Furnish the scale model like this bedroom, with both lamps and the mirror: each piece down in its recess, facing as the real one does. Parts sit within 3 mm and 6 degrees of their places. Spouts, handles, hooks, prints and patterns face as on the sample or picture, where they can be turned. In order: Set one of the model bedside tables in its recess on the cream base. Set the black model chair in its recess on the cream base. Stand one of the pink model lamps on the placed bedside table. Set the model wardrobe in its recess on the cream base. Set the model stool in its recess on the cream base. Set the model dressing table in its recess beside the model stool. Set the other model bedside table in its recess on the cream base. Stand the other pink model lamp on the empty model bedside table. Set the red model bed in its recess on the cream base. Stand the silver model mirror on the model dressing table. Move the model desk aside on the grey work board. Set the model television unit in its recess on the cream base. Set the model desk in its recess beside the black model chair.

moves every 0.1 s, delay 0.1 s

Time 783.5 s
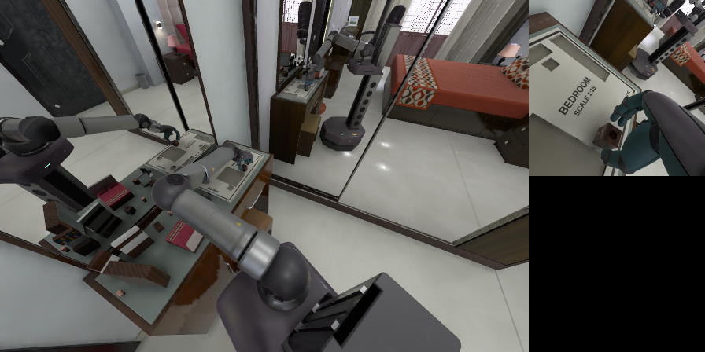C548 R470676426502600502545498589041t515519625i524575626m507575626r490540562l478540556e438595320 E462548

R483480481500505500500t500506500l501499503e487502476
R477481473500507500500t500505500i500494500m500494500e483504467
R473482466499508500500t500505500i500495500m500495500e481507460
R469483460499508501500t500504499i499497499m499497499
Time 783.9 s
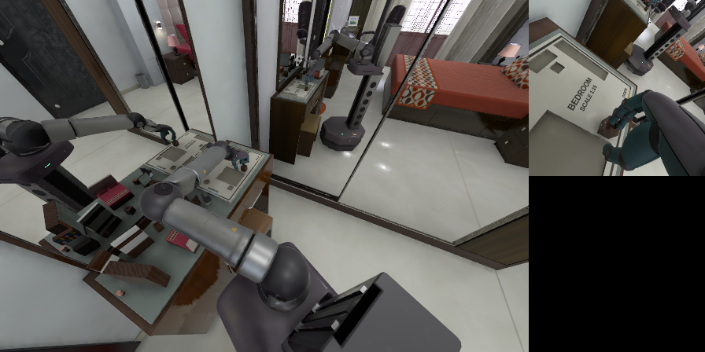C548 R464670420502600502550498586029t515525625i524568626m507569626r490540566l479539560e434595312 E462548

R466484455499509501500t500503500i500498500
R464486452499509500500t500501500m500499500
R462488450499510500500e487510449
R462490449499510500500e489513448
